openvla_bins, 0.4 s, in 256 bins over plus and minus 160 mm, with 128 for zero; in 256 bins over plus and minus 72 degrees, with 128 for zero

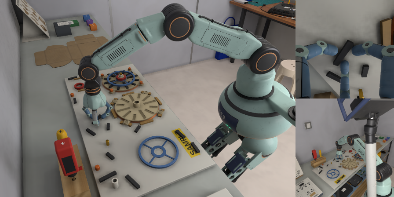R -213 92 987, 0 80 60, 91 25 -34, 30, tips 0 -23 133, 20 12 133, -20 12 133. Base. Camera 678, 0 -80 -60

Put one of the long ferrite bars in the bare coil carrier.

129 129 128 128 128 128 43 128 132 128 125 126 128 131 125 128 128 128 128
